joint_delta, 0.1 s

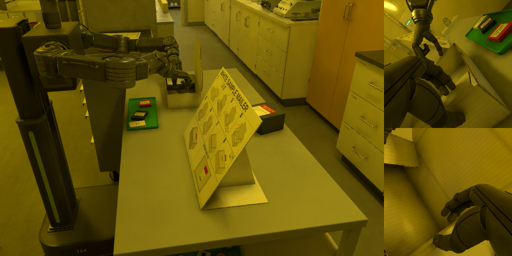R joints 91 41 -101 112 43 -51 66, 554 -60 90, 19 8 -98, 89 41 20, 27, tips 12 20 105, 20 60 105, 5 59 105, -8 34 56, -18 33 50. L joints 58 46 -57 83 118 -67 -73, 536 137 73, 8 -36 -93, 5 93 -36, 33, tips 12 -12 104, 20 -57 105, 5 -57 105, -8 -34 54, -18 -33 49. Torso joints 695. Base. Camera 404 -1365 621, 12 86 -49, 99 -15 -2

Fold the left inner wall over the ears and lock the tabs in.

R489499497495484506507507t501493500i500500500m500500500r500500500l500500499 L513500479497496506501483t501494500i500503500m500503500r500500499l500500500 T499 B500500500
